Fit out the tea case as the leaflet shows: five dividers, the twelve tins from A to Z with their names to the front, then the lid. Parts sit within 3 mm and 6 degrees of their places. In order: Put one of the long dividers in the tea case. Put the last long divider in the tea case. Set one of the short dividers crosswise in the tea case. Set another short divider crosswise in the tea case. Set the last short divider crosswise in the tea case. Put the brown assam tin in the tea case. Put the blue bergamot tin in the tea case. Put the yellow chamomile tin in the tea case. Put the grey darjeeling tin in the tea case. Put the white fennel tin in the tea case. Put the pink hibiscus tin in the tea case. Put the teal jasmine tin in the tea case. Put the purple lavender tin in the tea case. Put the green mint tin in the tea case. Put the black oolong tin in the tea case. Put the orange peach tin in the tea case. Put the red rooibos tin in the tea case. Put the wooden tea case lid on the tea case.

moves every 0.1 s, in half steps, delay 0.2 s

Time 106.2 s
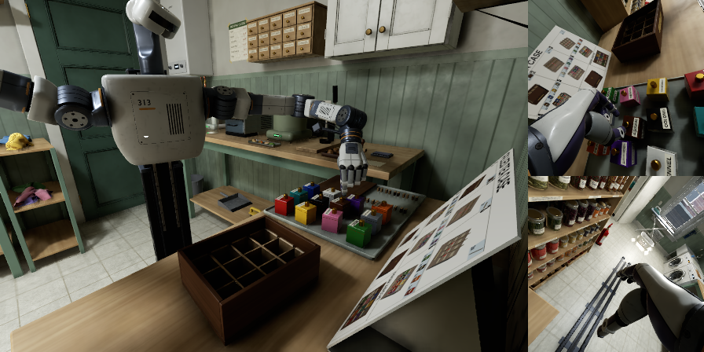C518 R374509332500600500443500418096t515488623i521606624m504606625r487607622l472604602e310481375 L556573423500600500520500598011t515472624i515435626m506457574r490460566l479461560e538518523

hold
hold
hold
hold
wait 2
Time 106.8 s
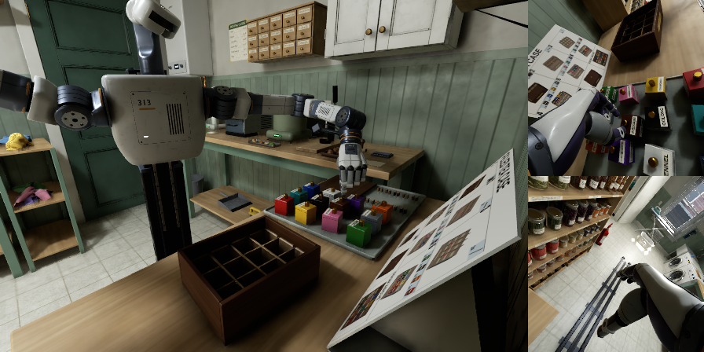C518 R374510332500600500443500418096t515488623i521606624m504606625r487607622l472604602e310481375 L556574423500600500521500598011t515472624i515435626m506457574r490460566l479461560e538518523

L500506500
L499512499
L499522499
L499526499t500494500i500505500
L500526500
L500518500i500506500
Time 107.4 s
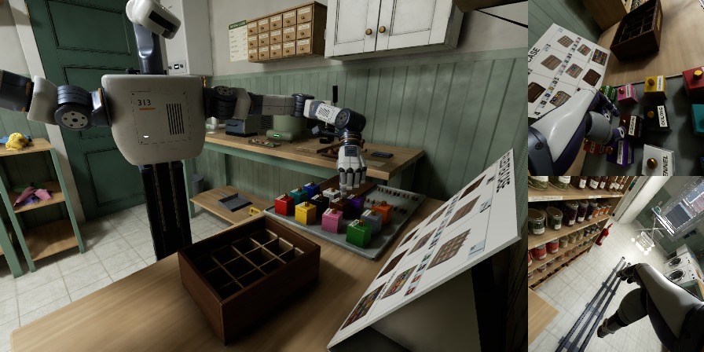C518 R374510332500600500443500418096t515488623i521606624m504606625r487607622l472604602e310481375 L556577423500600500521500598011t515472624i515435626m506457574r490460566l479461560e539519523

L500510500t500495500i500506500
Lt500495500i501506500
Lt500498499i500503499
Lt501494497i501507497m500500498r500500498l500500498
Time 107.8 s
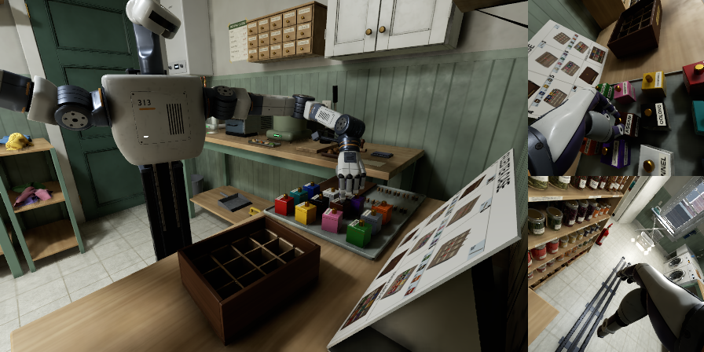C518 R374509332500600500443500418096t515488623i521606624m504606625r487607622l472604602e310481375 L556580423500600500521500598002t515466625i516441626m506457574r490460566l479461560e539519522

Li501506497m501500497r500500497
Lt501492498i501507498l501500497
Lm500500497r500500497
Lm500500497r500500497l501499498
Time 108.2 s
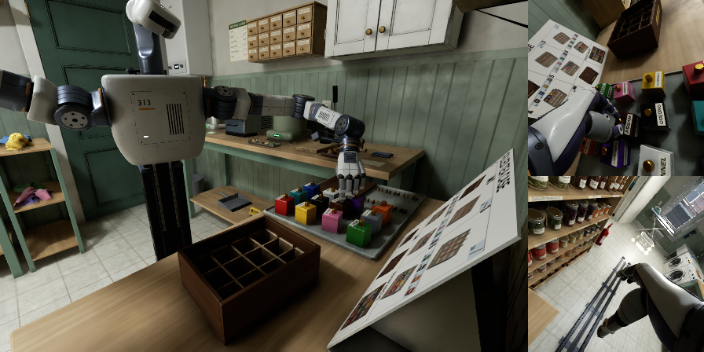C518 R374510332500600500443500418096t515488623i521606624m504606625r487607622l472604602e310481375 L556581423500600500521500598001t515466624i516442625m506457572r490460564l478461558e539519522

L500498500m500500497l500500498
L500486500
L500468500m500500497r500499498l500500498
L500436500
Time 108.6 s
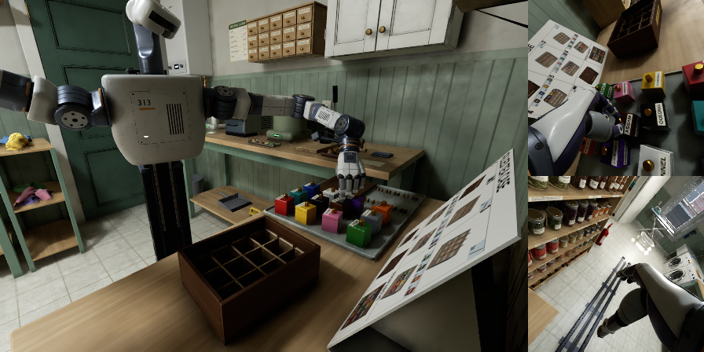C518 R374510332500600500443500418096t515488623i521606624m504606625r487607622l472604602e310481375 L556580423500600500521500598001t515466624i516442626m507457569r490460561l479460556e539519522

L499412499
L494398489
L485404478
L472426457
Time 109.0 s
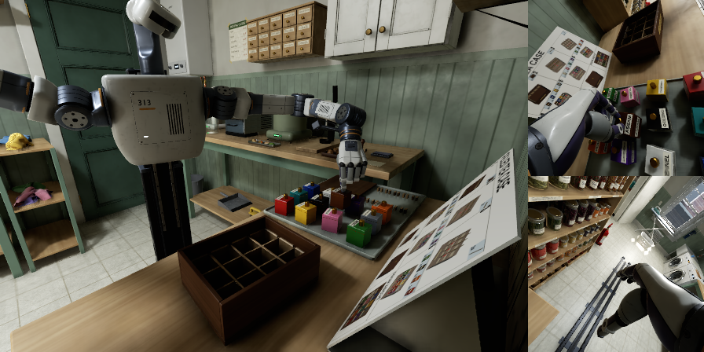C518 R374509332500600500443500418096t515488623i521606624m504606625r487607622l472604602e310481375 L556567423500600500521500598001t515465624i516442626m507456567r490459559l478460554e538517523

L460454437e519512446
L450480419501502501500e521516429
L441492408
L438500405500502500500
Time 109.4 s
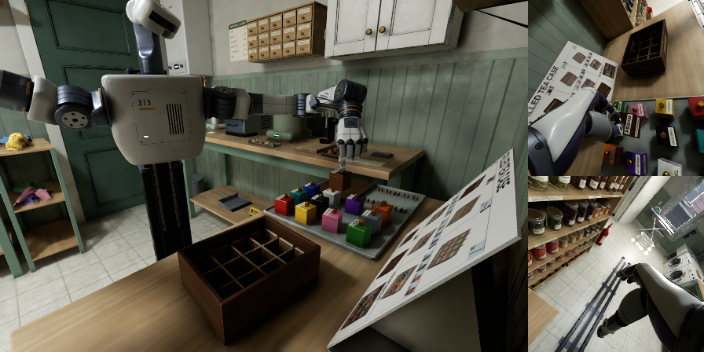C518 R374509332500600500443500418096t515488623i521606624m504606625r487607622l472604602e310481375 L550553413500600500521500598001t515465624i516442626m507456567r490459559l478460554e542519513

L438500405
L440500407500502500500
L438500405500502500500
L438500405
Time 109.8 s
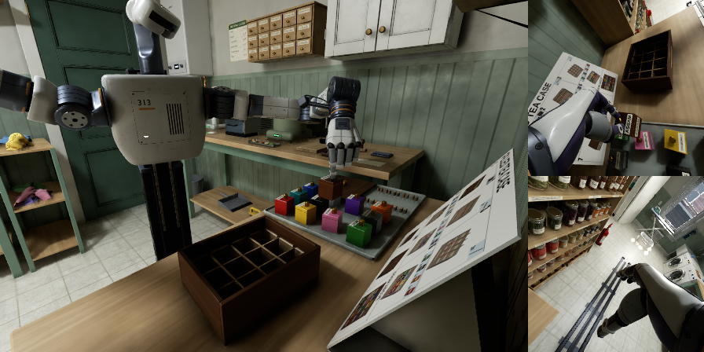C518 R374510332500600500443500418096t515488623i521606624m504606625r487607622l472604602e310481375 L538553394500600500522500598001t515465624i516442626m507456567r490459559l478460554e544524494

L437500404499502499500
L437504407
L438508408499502499500e479502406
L444516416e477502417
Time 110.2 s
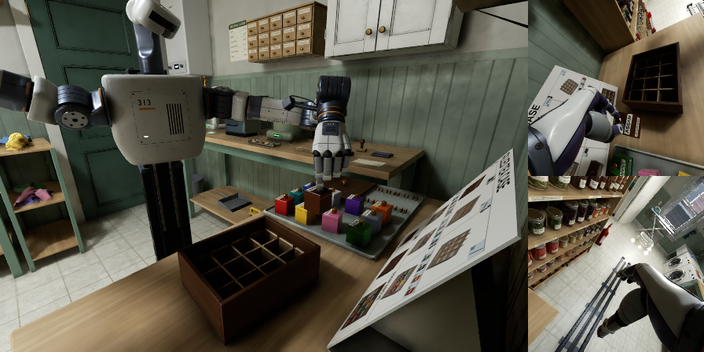C518 R374510332500600500443500418096t515488623i521606624m504606625r487607622l472604602e310481375 L525553375500600501523499597001t515465624i516442626m507456567r490459559l478460554e542527474

L452520426e476506427
L466520448500502500500e480506448
L479514467
L493506485
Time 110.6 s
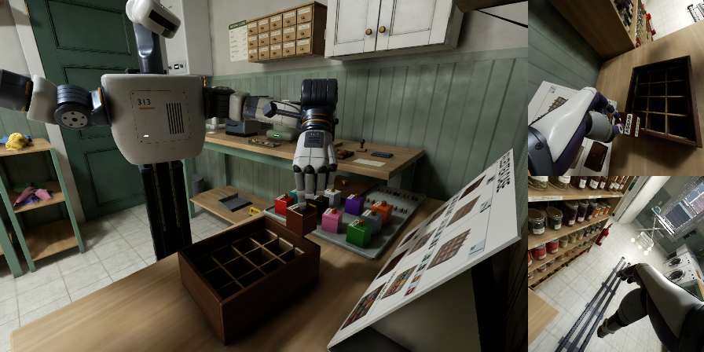C518 R373510332500600500443500418096t515488623i521606624m504606625r487607622l472604602e310481375 L514557359500600501524499597001t515465624i516442626m507456567r490459559l478460554e538527459

hold
hold
hold
hold
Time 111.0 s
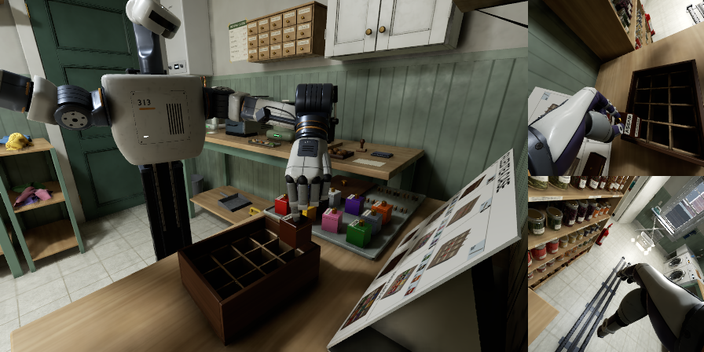C518 R374509332500600500443500418096t515488623i521606624m504606625r487607622l472604602e310481375 L513558356500600501525499597001t515465624i516442626m507456567r490459559l478460554e537528457

hold
L499500501
hold
L500500500
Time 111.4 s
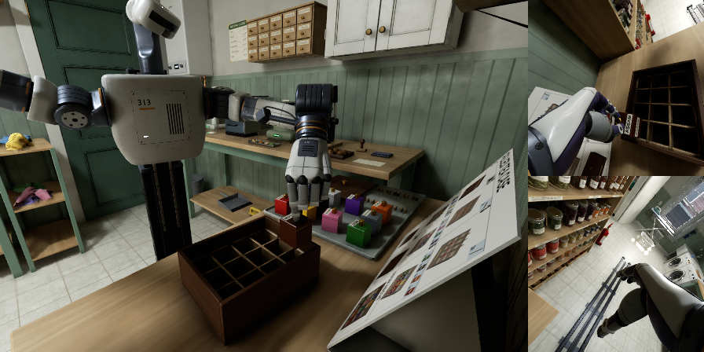C518 R374510332500600500443500418096t515488623i521606624m504606625r487607622l472604602e310481375 L513558356500600501525499597001t515465624i516442626m507456567r490459559l478460554e537528457

hold
hold
L500506500499500501500
L501514501497500503500
